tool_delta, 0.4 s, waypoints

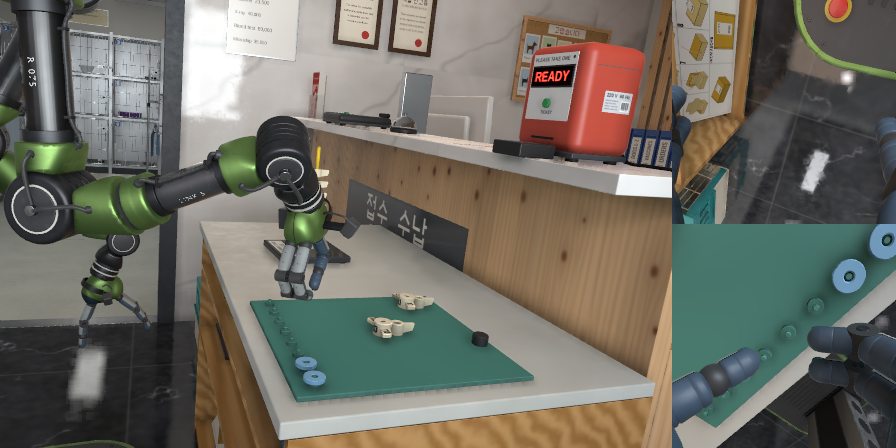R -17 281 786, 9 100 1, -39 4 -92, 30, tips 0 -24 129, 12 23 131, -12 23 131. L -482 570 1210, 22 97 11, -87 24 -42, 126, tips 0 75 145, 12 -74 147, -12 -74 147. Base. Camera 1118, 2 21 98, 100 -9 0

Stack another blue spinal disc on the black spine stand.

R562597539495491512501t500500500i500500500m500500500 L500500500500500500500 B500500500
